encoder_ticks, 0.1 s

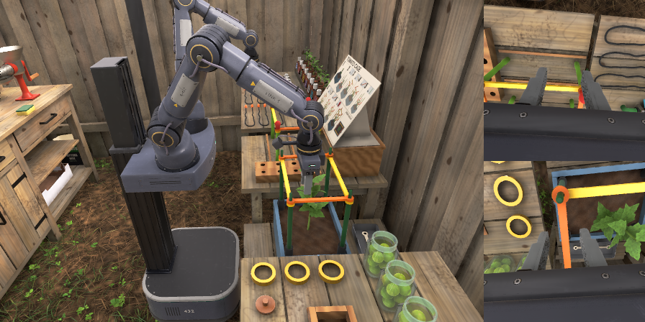R joints 6 32 -15 87 -13 56 -12, 493 -369 984, 0 0 -100, -1 100 0, 40. L joints 21 3 7 116 -23 58 -3, 343 335 1047, 0 0 -100, 0 100 0, 45. Torso joints 568. Base. Camera 344 -1137 1561, -4 85 -53, 100 1 -6
2115,2411,1875,3038,1897,2688,1906,40,2292,2082,2126,3363,1783,2713,2018,45,568,0,0,2048

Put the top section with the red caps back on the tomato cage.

2065,2373,1877,3033,1889,2749,1945,45,2294,2100,2124,3349,1780,2710,2016,45,568,0,0,2048
